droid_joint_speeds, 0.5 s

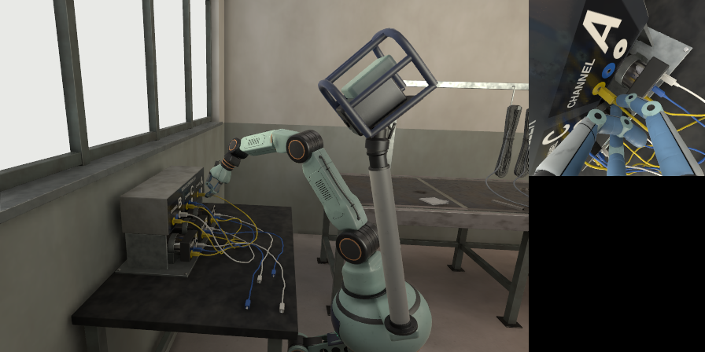R joints 40 18 76 37 52 125, 577 -322 170, 56 0 -83, -83 0 -56, 14, tips 0 28 102, 8 3 147, -8 3 147. Torso joints 45. Base. Camera 253 1047 599, 5 -97 -24, -100 -6 3

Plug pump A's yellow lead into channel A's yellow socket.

[-0.05, 0.08, -0.17, -0.09, 0.05, 0.12, 0.93, 0.000, 0.000, 0.000, 0.021, -0.003, 0.009, -0.020, 0.003, 0.009, 0.000, 0.000, 0.000, 0.000]
